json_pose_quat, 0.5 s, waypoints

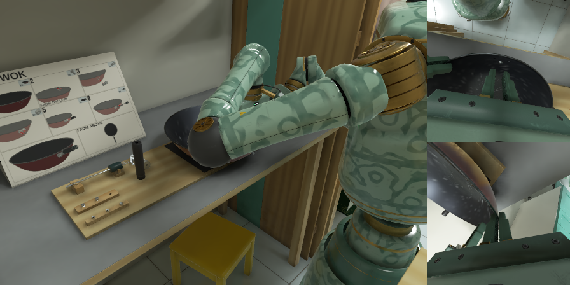R 362 37 99, 17 67 -72, -72 -42 -56, 5. L 385 140 109, -1 0 -100, 25 97 -1, 15. Base. Camera 24 830 537, 49 -71 -50, -82 -57 1
{"right": {"position": [0.362, 0.037, 0.099], "rotation": [0.366, -0.839, 0.397, 0.073], "gripper": 0.005}, "left": {"position": [0.385, 0.140, 0.109], "rotation": [0.006, -0.124, -0.992, 0.003], "gripper": 0.015}, "base": [0.000, 0.000, 0.000]}

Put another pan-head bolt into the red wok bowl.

{"right": {"position": [0.362, 0.037, 0.098], "rotation": [0.365, -0.839, 0.398, 0.074], "gripper": 0.000}, "left": {"position": [0.461, 0.182, 0.159], "rotation": [-0.061, -0.072, -0.987, 0.127], "gripper": 0.018}}
